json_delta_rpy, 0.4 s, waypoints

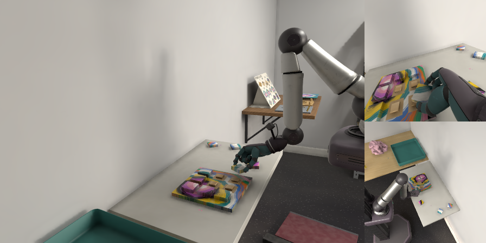R 432 246 63, 21 71 -67, 96 -28 0, 29, tips 15 16 124, 15 75 125, 6 45 63, -10 43 56, -22 42 51. Camera -71 1071 524, 68 -68 -26, -72 -69 -6

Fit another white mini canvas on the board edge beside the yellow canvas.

{"arm": {"position": {"x": -14.6, "y": 91.2, "z": -4.3}, "rotation": {"roll": -4.6, "pitch": 1.4, "yaw": 26.9}, "grip": 0.15, "thumb": {"thumb_x": 0.4, "thumb_y": 15.8, "thumb_z": -2.9}, "index": {"index_x": 1.7, "index_y": -15.5, "index_z": -2.9}, "middle": {"middle_x": 0.0, "middle_y": 0.1, "middle_z": 0.0}, "ring": {"ring_x": -0.5, "ring_y": 0.9, "ring_z": -0.4}, "little": {"little_x": 0.3, "little_y": 0.0, "little_z": -0.1}}}
